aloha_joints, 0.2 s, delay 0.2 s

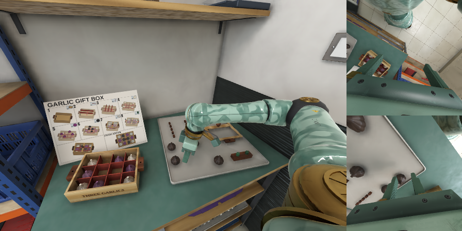R joints 90 80 -89 124 108 -89 37, 417 -347 98, 13 9 -99, -55 83 1, 36. L joints 139 41 -77 117 -95 136 -144, 311 155 417, 0 0 -100, 0 100 0, 110. Torso joints 276. Base. Head -40 32. Camera 160 -58 533, 65 -55 -53, -65 -76 0
[2.426, 0.710, -1.345, 2.041, -1.666, 2.381, -2.515, 1.00, 1.568, 1.393, -1.554, 2.156, 1.890, -1.553, 0.645, 0.33, 0.276, 0.000, 0.000, 0.000, -0.701, 0.555]

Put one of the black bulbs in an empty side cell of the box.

[2.427, 0.709, -1.345, 2.041, -1.666, 2.381, -2.515, 1.00, 1.493, 1.697, -1.550, 2.107, 1.934, -1.392, 0.116, 0.33, 0.276, 0.000, 0.000, 0.000, -0.701, 0.555]
